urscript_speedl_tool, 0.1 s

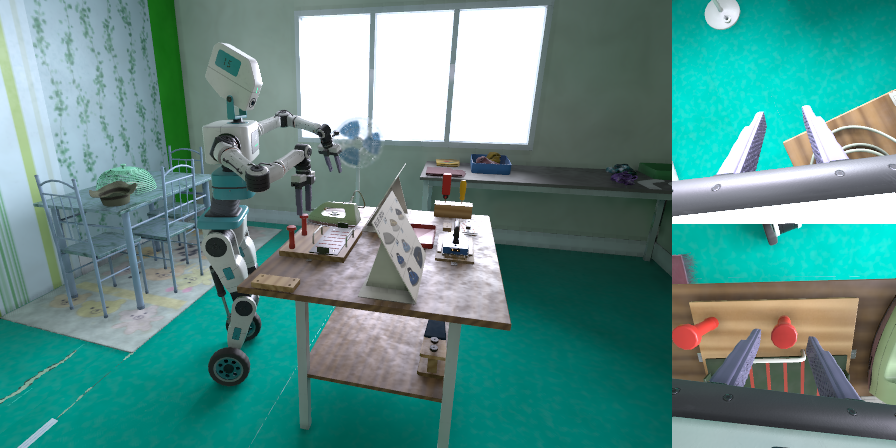R -141 535 1772, 0 100 0, 43 0 90, 65. L -4 483 2409, 24 90 38, 84 1 -55, 52. Base. Camera 679, 0 32 95, 100 0 0

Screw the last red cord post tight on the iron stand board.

speedl(in_tool([0.003, 0.003, 0.090, 0.00, 0.00, 0.00]), a=5) # right
rq_move(126) # right
speedl(in_tool([0.000, 0.000, 0.000, 0.00, 0.00, 0.00]), a=5) # left
rq_move(152) # left
set_base([0.000, 0.000, 0.00])
